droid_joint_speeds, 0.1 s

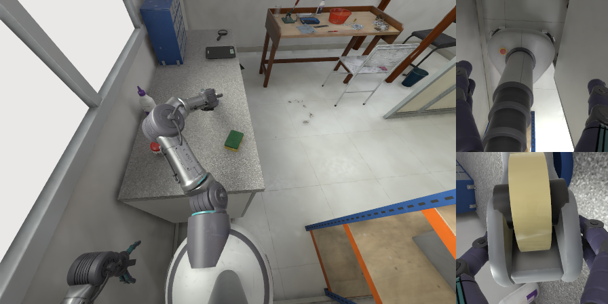R joints 142 38 -102 94 107 -44 86, 37 -662 113, 15 -77 -62, -29 57 -77, 51, tips 0 -30 96, 8 33 97, -8 33 97. L joints 108 2 77 97 107 76 1, 272 -48 6, 0 0 -100, 0 -100 0, 83, tips 0 50 96, 8 -49 97, -8 -49 97. Torso joints 240. Camera -25 -69 594, -4 -52 -85, -100 8 0

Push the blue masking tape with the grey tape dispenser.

[0.02, -0.17, -0.01, 0.31, 0.09, -0.04, -0.20, 0.56, 0.000, 0.000, 0.000, 0.000, 0.000, 0.000, 0.000, 0.000, 0.000, 0.00, 0.00, 0.00, 0.00, 0.00, 0.00, 0.00, 0.00, 0.000, 0.000, 0.000, 0.000, 0.000, 0.000, 0.000, 0.000, 0.000, 0.000]
